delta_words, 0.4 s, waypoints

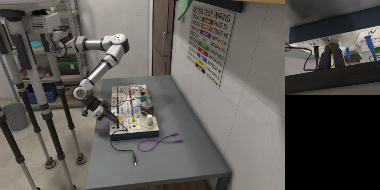R -144 571 748, 70 72 7, -12 2 99, 10. Base. Camera 636, -1 50 87, 100 1 0

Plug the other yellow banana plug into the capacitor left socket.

R up 1 tipaway 0 open 15 B500500500
